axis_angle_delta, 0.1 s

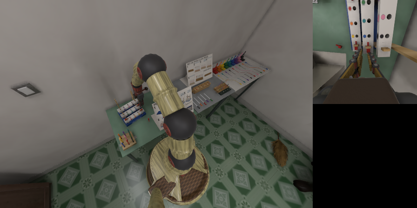R 604 -65 131, 1 0 -100, 100 6 1, 18. Camera 37 149 969, 46 -33 -82, -58 -82 0

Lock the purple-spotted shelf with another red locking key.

position: 0.1 -0.2 0.0
